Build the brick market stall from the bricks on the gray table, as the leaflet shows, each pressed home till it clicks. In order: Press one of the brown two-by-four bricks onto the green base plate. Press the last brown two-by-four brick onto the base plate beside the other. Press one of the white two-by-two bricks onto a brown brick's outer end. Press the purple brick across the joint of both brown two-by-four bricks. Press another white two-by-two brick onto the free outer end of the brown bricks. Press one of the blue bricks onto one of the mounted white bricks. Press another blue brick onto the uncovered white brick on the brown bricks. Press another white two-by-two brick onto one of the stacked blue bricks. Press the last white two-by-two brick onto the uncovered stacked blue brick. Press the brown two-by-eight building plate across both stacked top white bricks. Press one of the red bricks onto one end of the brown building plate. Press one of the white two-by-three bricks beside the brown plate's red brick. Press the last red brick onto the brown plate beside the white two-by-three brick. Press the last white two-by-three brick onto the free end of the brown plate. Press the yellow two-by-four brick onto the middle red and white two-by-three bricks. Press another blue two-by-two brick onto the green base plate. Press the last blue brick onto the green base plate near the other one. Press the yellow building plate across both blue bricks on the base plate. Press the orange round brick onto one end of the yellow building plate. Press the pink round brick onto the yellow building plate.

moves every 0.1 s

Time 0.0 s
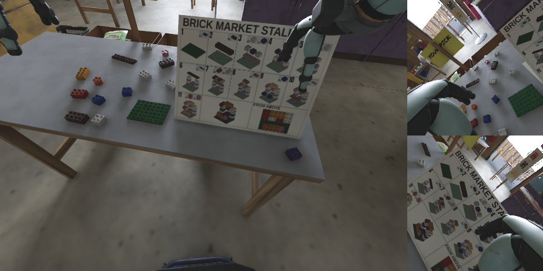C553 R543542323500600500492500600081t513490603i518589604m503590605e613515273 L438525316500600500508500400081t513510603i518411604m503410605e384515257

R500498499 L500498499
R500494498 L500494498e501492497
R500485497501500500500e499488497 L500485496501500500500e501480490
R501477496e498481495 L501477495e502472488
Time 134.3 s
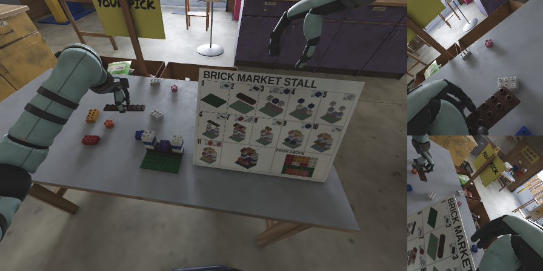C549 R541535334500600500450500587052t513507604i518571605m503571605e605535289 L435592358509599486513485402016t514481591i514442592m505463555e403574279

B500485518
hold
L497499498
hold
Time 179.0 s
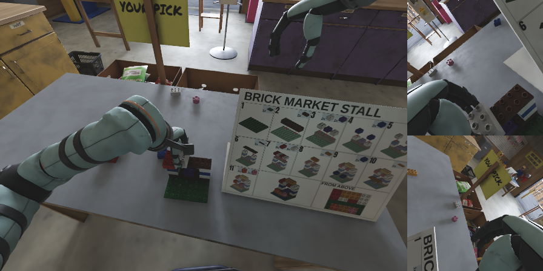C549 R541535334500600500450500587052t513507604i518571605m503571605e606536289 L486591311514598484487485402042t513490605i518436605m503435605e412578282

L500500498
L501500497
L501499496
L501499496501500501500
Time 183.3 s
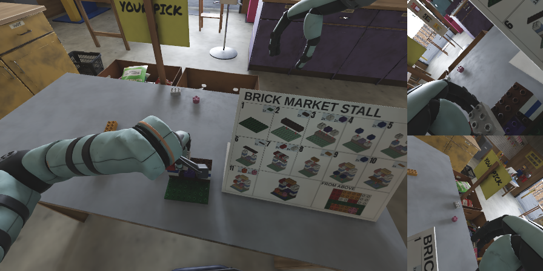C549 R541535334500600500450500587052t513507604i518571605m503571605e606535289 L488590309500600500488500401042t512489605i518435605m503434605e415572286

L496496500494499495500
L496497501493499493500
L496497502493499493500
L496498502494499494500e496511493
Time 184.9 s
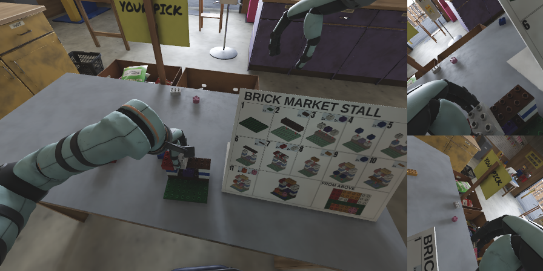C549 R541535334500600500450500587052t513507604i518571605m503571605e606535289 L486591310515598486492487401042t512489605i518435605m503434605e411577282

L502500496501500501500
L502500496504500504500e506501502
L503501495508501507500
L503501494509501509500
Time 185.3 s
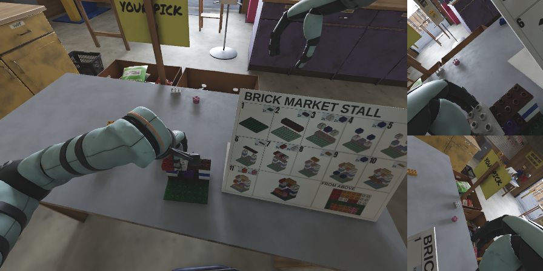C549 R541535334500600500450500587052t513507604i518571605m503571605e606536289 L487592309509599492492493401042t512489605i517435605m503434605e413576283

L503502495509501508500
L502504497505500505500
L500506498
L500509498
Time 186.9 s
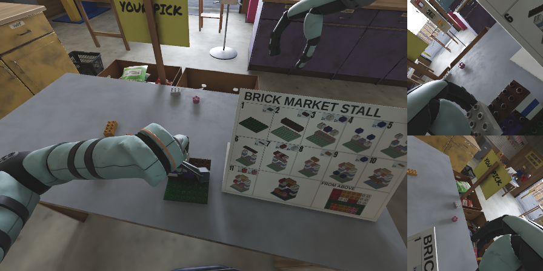C549 R541535334500600500450500587052t513507604i518571605m503571605e606535289 L487593308500600501492501400050t512492605i517430605m503430605e414573286

Lt501505500i501494500
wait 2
L499498499
Lt500498500i500502500m501503500
Lt500496500i500505500m501505500
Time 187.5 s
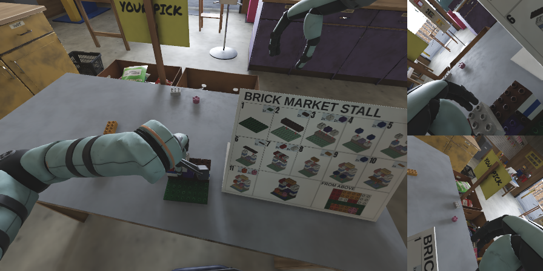C549 R541535334500600500450500587052t513507604i518571605m503571605e606535289 L487592308500600500492500400060t513497605i518425605m503425605e414572286

Lt500496500m500505500
Lt500496500i500505500m500505500
Lt500496500i500505500m500505500
Lt500496500i500505500m500505500
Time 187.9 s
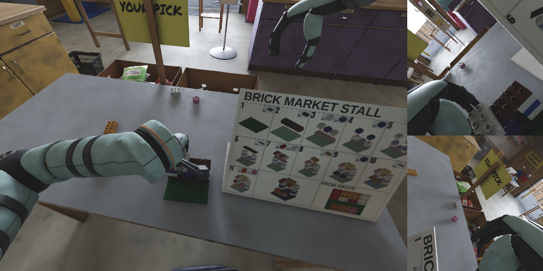C549 R541535334500600500450500587052t513507604i518571605m503571605e606535289 L487592308500600500492500400050t513493605i518430605m504431605e414572286

Lt500496500i500505500m500505500
Lt500501500i500505500m500501500
Lt500495500i500503500m500502500
Lt501483498i500508499m500505499
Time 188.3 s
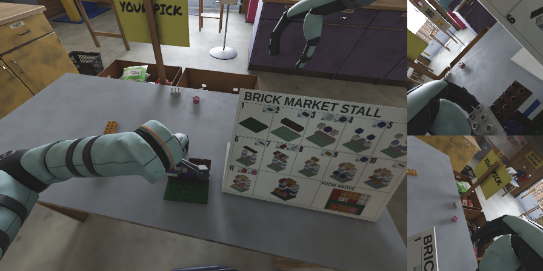C549 R541535334500600500450500587052t513507604i518571605m503571605e606535289 L487592308500600500492500400045t513492605i518435606m504434606e414572286

L499497498t502472495i500514497m500508498
L499496499t502472494i500516496m500509497
L500494499t502471493i499519495m500512497
L500493499e501501500
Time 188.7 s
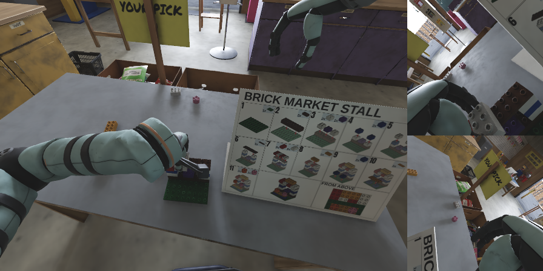C549 R541535334500600500450500587052t513507604i518571605m503571605e606536289 L487591308500600500492500400042t513490605i517435605m503435605e414571286

L498494500497500497500
L496497501494500495500
L496497502493500494500
L496497502494500493500
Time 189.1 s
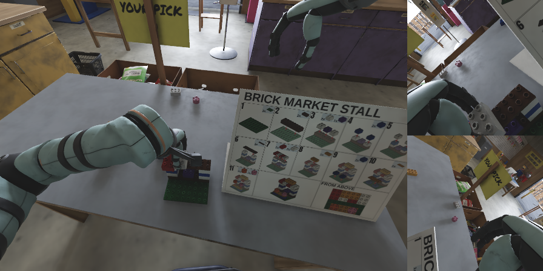C549 R541535334500600500450500587052t513507604i518571605m503571605e606536289 L486590309508599491492492401042t513490605i517435605m503435605e412573285

L496498502494500493500
L496497501495500494500
L497498500497500497500
L499498500
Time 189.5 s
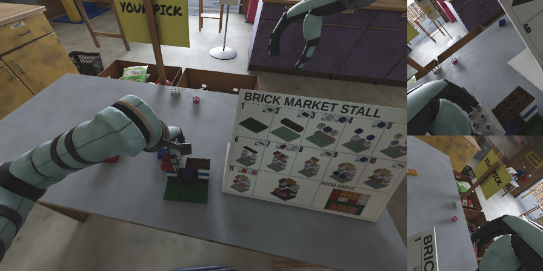C549 R541535334500600500450500587052t513507604i518571605m503571605e606536289 L485589310515598485491486401042t513490605i517435605m503435605e410576282

hold
hold
L501499498500500503500
L502499498501501507500
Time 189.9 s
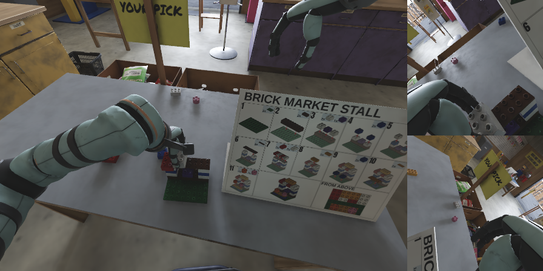C549 R541535334500600500450500587052t513507604i518571605m503571605e606536289 L485589310512598485491486401042t513490605i517435605m503435605e411575283

L502499499501501508500
L502499499501501508500
L502499499500501508500e510490508
L502499499500501508500t500471493
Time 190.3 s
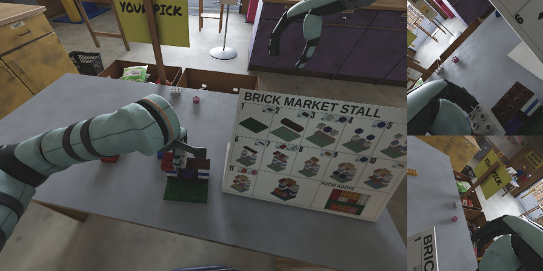C549 R541535334500600500450500587052t513507604i518571605m503571605e606536289 L486590310499599485491485401042t513490605i517435605m503435605e414568287

L503500498501501508500
L503500498501501508500
L502499499501501508500
L502499499501501507500
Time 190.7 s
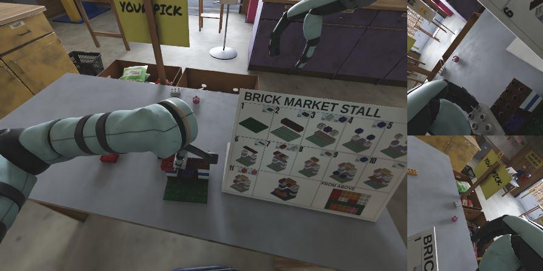C549 R541535334500600500450500587052t513507604i518571605m503571605e606536289 L487590310487598487492486401042t512490605i517436605m503435605e418561290

L501501499500500504500e504490504
L499502499e499494501
L499502499
L499501498
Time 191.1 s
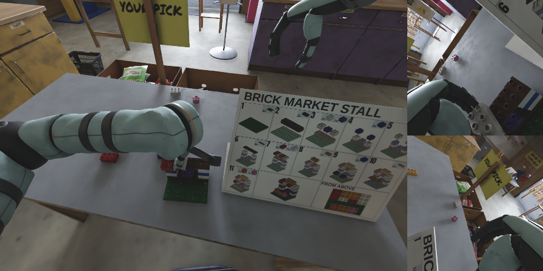C549 R541535334500600500450500587052t513507604i518571605m503571605e606536289 L487592310484598487492485401042t512490605i517436605m503435605e419558291

L498500497
L498499497
L498499497
L497499497501500499500
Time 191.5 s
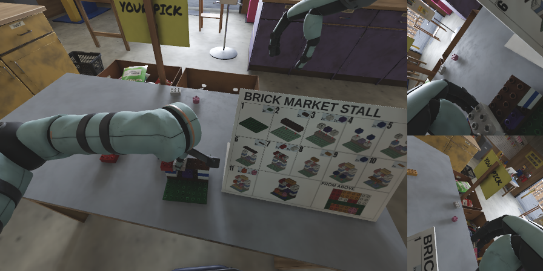C549 R541535334500600500450500587052t513507604i518571605m503571605e606536289 L486592309484598487492486401042t511490605i517436605m503435605e418558291

L496499497504500495500
L496500496506499491500t503471493i500518496
L495501496507499490500
L496501496507500490500
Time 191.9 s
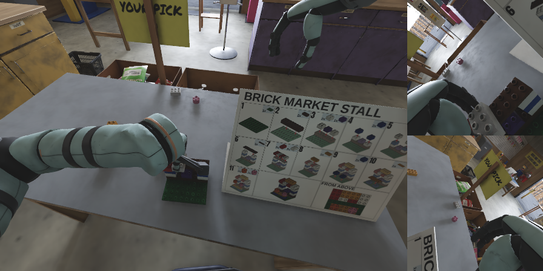C549 R541535334500600500450500587052t513507604i518571605m503571605e606536289 L485592309497600496492496400042t512490605i517436605m503435605e413565288

L498503497504500494500
L499506498
L500508499500500500500
L500509499e501514495
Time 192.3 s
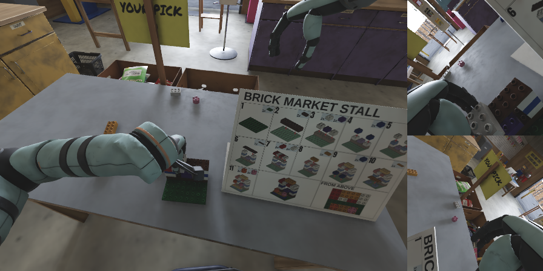C549 R541535334500600500450500587052t513507604i518571605m503571605e606536290 L485594309500600499492499400042t512490605i517436605m503435605e411570286

Le501513496
hold
hold
hold
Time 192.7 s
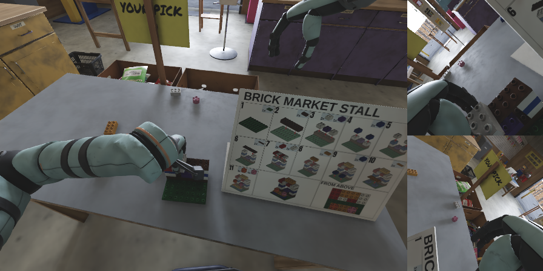C549 R541535334500600500450500587052t513507604i518571605m503571605e606536290 L485594309500600499492499400042t512490604i517436605m503436605e411571286

L499502498t502477496i500514497m500508498
L499498498t501492500i500505500m500503500
L500498498t500501500i500499500m500499500
Lt500501500i500499500
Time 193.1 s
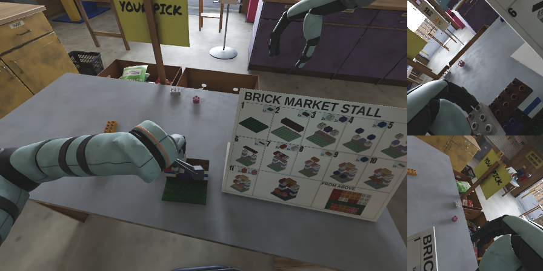C549 R541535334500600500450500587052t513507604i518571605m503571605e606536289 L485593308500600499492499400045t512492605i517434605m503434605e411570285

L499498498t500501500i500498500m500498500
L499495499t500502500i500498500m500498500
L495485500500503500500t500505500i500495500m500494500
L488475502500508500500t500508500i500489500m500490500
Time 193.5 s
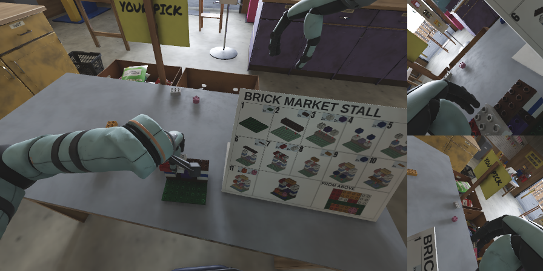C549 R541535334500600500450500587052t513507604i518571605m503571605e606535289 L483589309500600499488499401053t512495605i517430605m503430605e410568285

L477478505500516500500t500507500i500489500m500489500e477510484
L466485508500524500500e470528471
L459493510500528500500e469533464
L458498511501529500500e474530464
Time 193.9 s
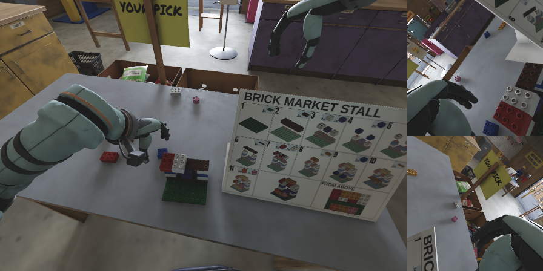C549 R541535334500600500450500587052t513507604i518571605m503571605e606536289 L469584313500600499453499412068t512501605i517421605m503421605e398575275

L458501511501529500500e480525468
L459502510500529500500e486518475
L459504510500529500500e491512481
L459506511501529501500e494507487
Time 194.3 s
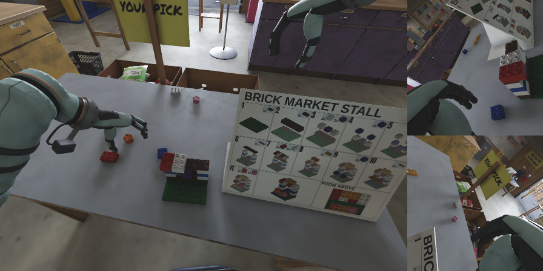C549 R541535334500600500450500587052t513507604i518571605m503571605e606536289 L450585317500600499419500441068t512501605i517421605m503421605e391583263

L459510511501529501500e497504493
L459514510500529501500t500499500e499501498
L459520511500529501500e500499502
L461526511500529501500e502498505
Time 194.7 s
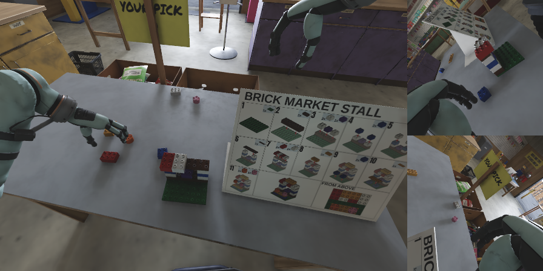C549 R541535334500600500450500587052t513507604i518571605m503571605e607535289 L432593322501600500402501482067t512501605i517421605m503421605e390584260

L467531508500524501500e506501506
L475533506500518501500
L485530503500512501500
L494523501501506502500
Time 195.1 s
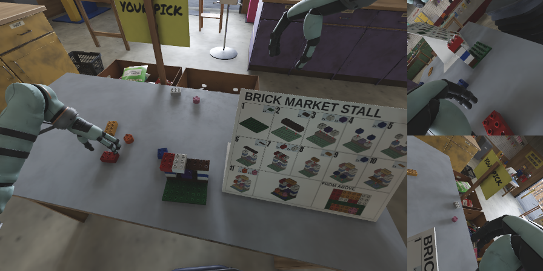C549 R541535334500600500450500587052t513507604i518571605m503571605e607536289 L422607325501600500400501507067t512500605i517421605m503421605e392586261

L499512500
hold
hold
hold
hold
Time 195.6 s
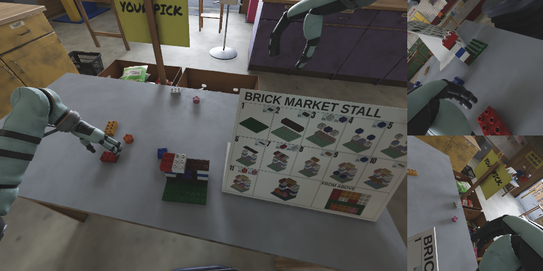C549 R541535334500600500450500587052t513507604i518571605m503571605e607536289 L422609325500600500400500507067t512500605i517421605m503421605e393588261

L501507499t500498500i500503500m500503500
L501515499t500496500i500505500m500505500
L501513499t500496500i500505500m500505500
L501508499t500496500i500505500m500505500
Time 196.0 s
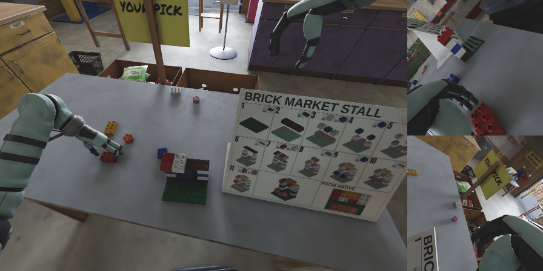C549 R541535334500600500450500587052t513507604i518571605m503571605e607536289 L422614325500600500400500507060t512497605i517425605m503425605e395590260

L501503499500500500500t500496500i500505500m500505500
Lt500496500i501505500m500505500
Lt500496500i501505500m500505500
Lt500496500i500505500m500505500
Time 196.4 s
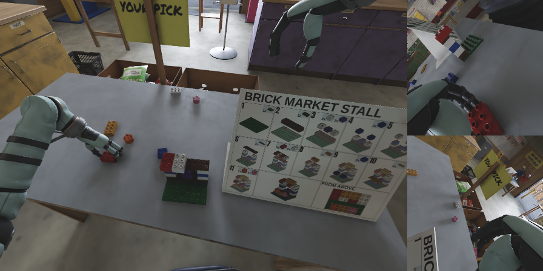C549 R541535334500600500450500587052t513507604i518571605m503571605e606536289 L422616325500600500400500507049t513493605i518431605m503431605e395591260

Lt500496500i500505500m500505500
Lt500501500i500505500m500505500
Lt500496500i500502500m500501500
Lt501484498i500508499m500503499
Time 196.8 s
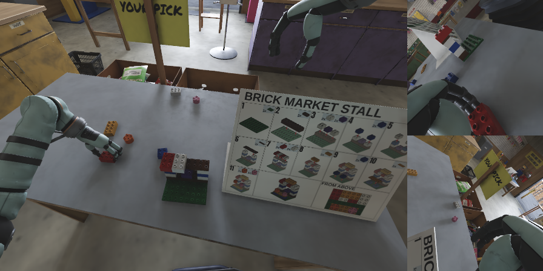C549 R541535334500600500450500587052t513507604i518571605m503571605e607536289 L422616325500600500400500507045t512493605i518435605m503435605e395591260

L500496499t502473495i499513497m501506498
L501485499500499500500t502472494i499516496m501508498
L503471499500498500500t502471493i499519495m500511497e495489506
L509458497500493500500e492485506
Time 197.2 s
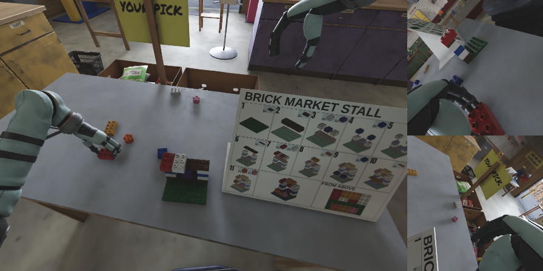C549 R541535334500600500450500587052t513507604i518571605m503571605e607535289 L423609325500600500400500505042t513489604i518435605m503434605e393588261

L516451495500488500500e490482504
L525450492500482500500i500519496e492485503
L533454490500476499500
L538462489500473499500
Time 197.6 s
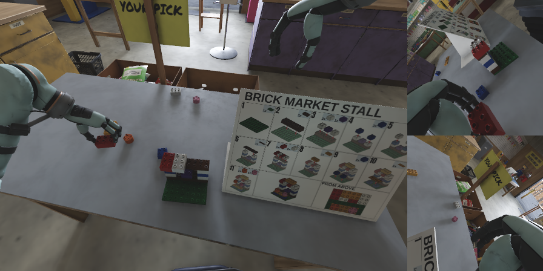C549 R541535334500600500450500587052t513507604i518571605m503571605e607535289 L431591323499600500401499484042t513489604i518435605m503435605e389581262

L540470488500472499500
L542479488500471499500e503493508
L543484488500471499500e507492513
L545489488500472500500e510487519
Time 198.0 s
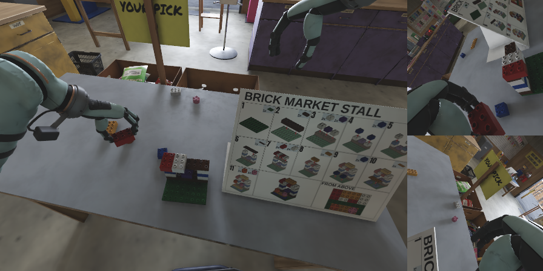C549 R541535334500600500450500587052t513507604i518571605m503571605e606535289 L451579318498600499421498439042t513489604i518435605m503435605e389577265

L548494488500472502500e516480527
L553497488500472503500e526472536
L557499487500472505500e538463543
L558501488500473506500e551455545
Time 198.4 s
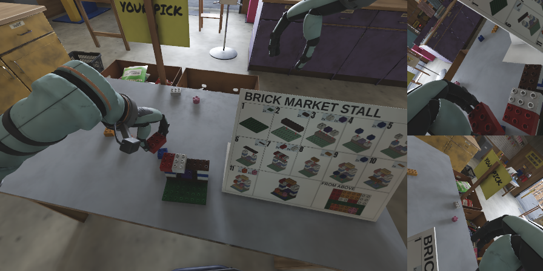C549 R541535334500600500450500587052t513507604i518571605m503571605e607536289 L474578313493600497454494411042t513489604i518435605m503435605e400563281

L557503489499475507500e560452540
L549511490498478506500e559463529
L537517492498482505500e549478517
L518520495499489503500e528497507
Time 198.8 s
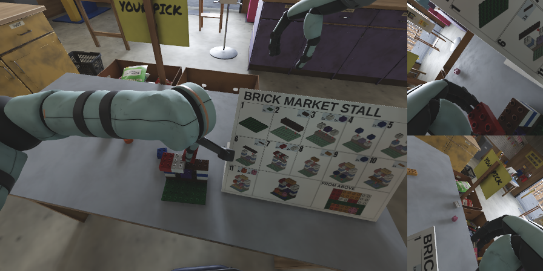C549 R541535334500600500450500587052t513507604i518571605m503571605e606535289 L495584309484598490488488402042t513489604i518435605m503435605e424545294

L503518497500495501500e508511501
L498511498e500512500
L498503498
hold
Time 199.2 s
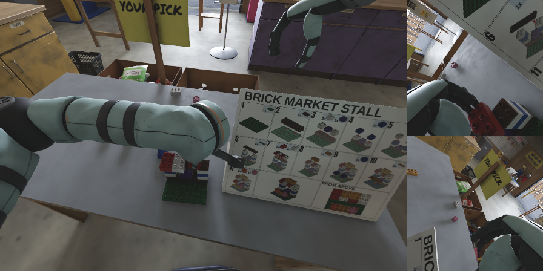C549 R541535334500600500450500587052t513507604i518571605m503571605e606535289 L496589309483598489492488401042t513489604i518435605m503435605e427548295

L500498499
hold
L498499498499500499500
L495500498
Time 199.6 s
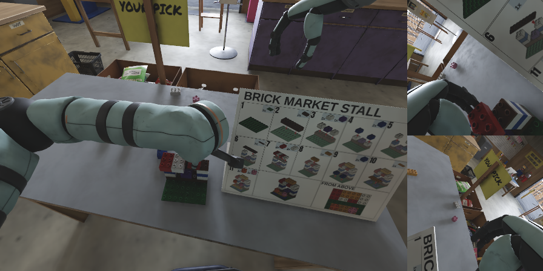C549 R541535334500600500450500587052t513507604i518571605m503571605e606535289 L496589309484598488492487401042t513489604i518435605m503435605e426548295

L495500498500499499500
L496500498500499499500
L497501498
L498502498
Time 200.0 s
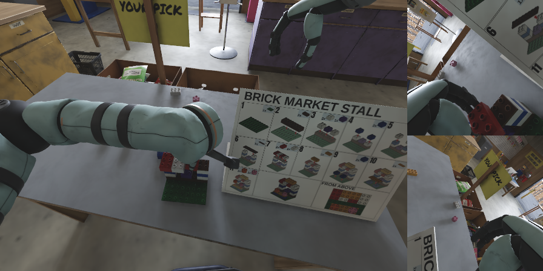C549 R541535334500600500450500587052t513507604i518571605m503571605e606535289 L494590308485598488493487401042t513489604i518435605m503435605e425549294

L499502499
L499501499
L499500498
L498499497
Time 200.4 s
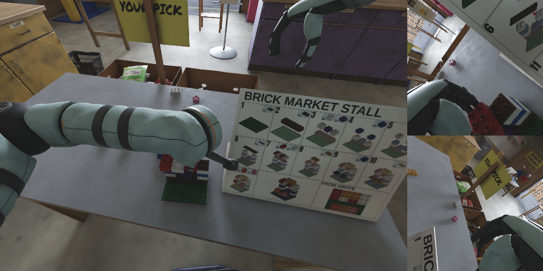C549 R541535334500600500450500587052t513507604i518571605m503571605e606535289 L494591308485598488493487401042t513489604i518435605m503435605e424550294

L497498497
L497498497500500499500
L496499497503500495500
L496500496506499491500
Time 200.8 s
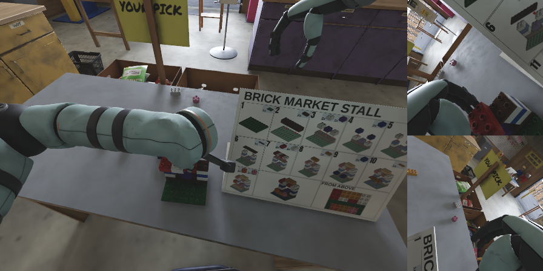C549 R541535334500600500450500587052t513507604i518571605m503571605e606535289 L493592307488599490492489401042t513489604i518435605m503435605e422551293

L496500496507499489500
L496501496507500490500e484525491
L497503497505500494500
L499505498
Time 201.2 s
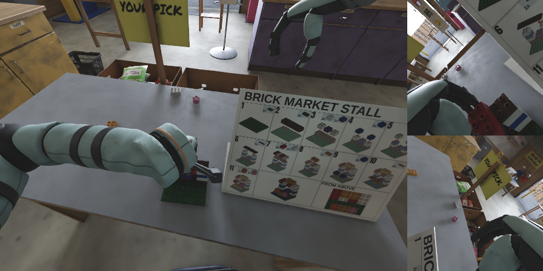C549 R541535334500600500450500587052t513507604i518571605m503571605e606535289 L493592307501600499492499400042t513489604i518435605m503435605e416559290

L500508499
L499510499
L499507499
hold
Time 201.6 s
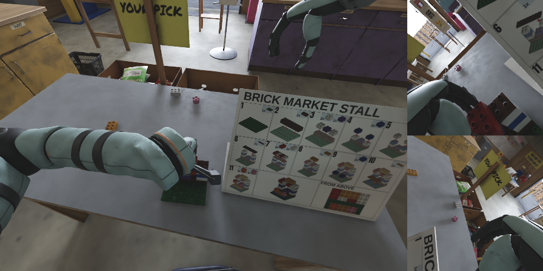C549 R541535334500600500450500587052t513507604i518571605m503571605e606536290 L492594308502600500492501400042t512489604i518436605m503435604e416561291

hold
L499501499t501485498i499509498m500505499
L499497499t500499500i500500501m500500501
L499497499t500501500i500499500m500499500
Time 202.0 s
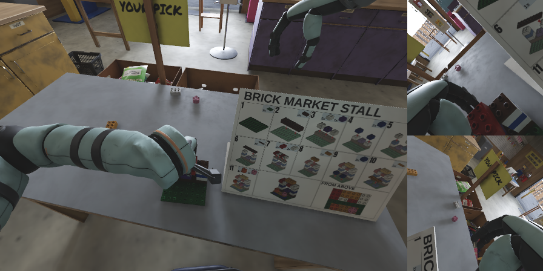C549 R541535334500600500450500587052t513507604i518571605m503571605e606536289 L492593307502600500492500400045t512491604i518434606m503434605e416560290

Lt500501500i500498500m500498500
L499497498t500501500i500498500
L499495499t500502500i500497500m500497500
L496487502500501500500t500506500i500492500m500492500
